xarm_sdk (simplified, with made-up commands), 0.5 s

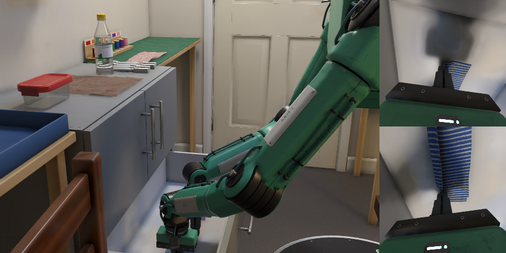R 514 -100 332, 0 0 -100, 100 0 0, 3. L 526 97 332, 0 0 -100, 100 0 0, 3. Base. Camera 250 1131 1127, 21 -92 -32, -97 -22 0
right.set_servo_cartesian([514.4, -100.0, 331.6, 179.9, 0.2, 89.9])
right.set_gripper_position(20)
left.set_servo_cartesian([526.1, 96.7, 331.9, -179.9, 0.0, 89.9])
left.set_gripper_position(20)
base.move(0.0, 0.0, 0.0)

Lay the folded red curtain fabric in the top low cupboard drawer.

right.set_servo_cartesian([502.1, -100.2, 331.7, 180.1, 0.2, 89.9])
right.set_gripper_position(306)
left.set_servo_cartesian([513.3, 97.6, 332.1, -179.7, 0.0, 89.9])
left.set_gripper_position(305)
base.move(0.0, -0.1, 0.0)
